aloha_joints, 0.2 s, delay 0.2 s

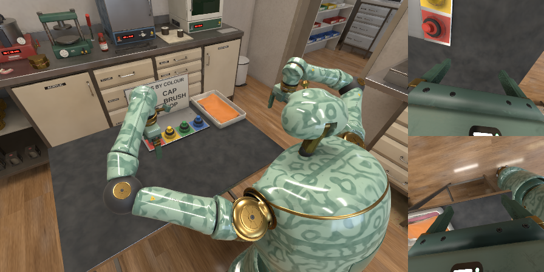R joints 140 59 -90 120 -110 131 -72, 442 -254 129, 0 0 -100, -100 0 0, 110. L joints 133 55 -90 93 157 -139 3, 552 330 129, 0 1 -100, -100 0 0, 110. Torso joints 136. Base. Camera 0 473 691, 60 -41 -68, -55 -84 2
[2.324, 0.965, -1.573, 1.626, 2.748, -2.425, 0.059, 1.00, 2.448, 1.027, -1.573, 2.102, -1.923, 2.280, -1.262, 1.00, 0.136, 0.000, 0.000, 0.000]

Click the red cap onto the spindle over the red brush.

[2.460, 1.106, -1.689, 1.801, 2.816, -2.409, 0.080, 1.00, 2.444, 1.027, -1.574, 2.103, -1.925, 2.277, -1.260, 1.00, 0.137, 0.000, 0.000, 0.000]
